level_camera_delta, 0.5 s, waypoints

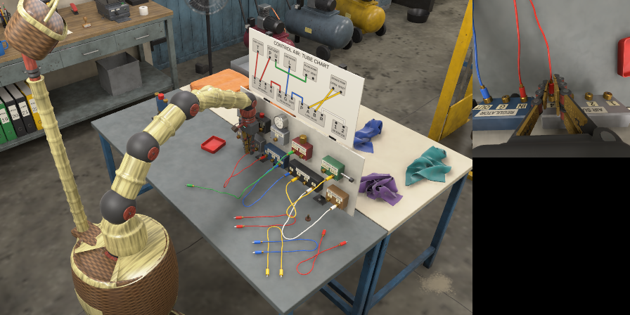R 46 1297 1727, 5 100 3, -63 0 78, 11. Base. Camera 1394, -1 61 79, 100 2 0

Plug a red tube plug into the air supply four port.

R509498507501500498489 B500500500
